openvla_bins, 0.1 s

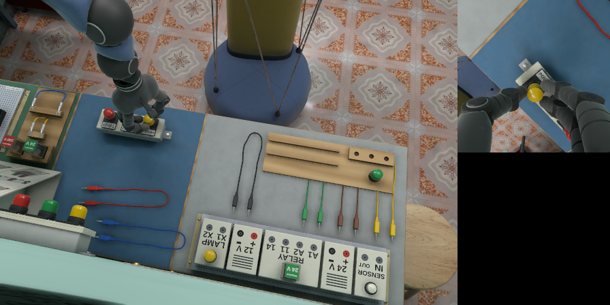R -213 -92 958, 2 34 94, -82 54 -18, 20, tips 0 -22 177, 15 20 178, -15 21 179. Base. Camera 949, -2 -34 -94

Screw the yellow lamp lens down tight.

127 128 128 128 131 135 5 128 128 128 128 127 128 128 127 128 128 128 128
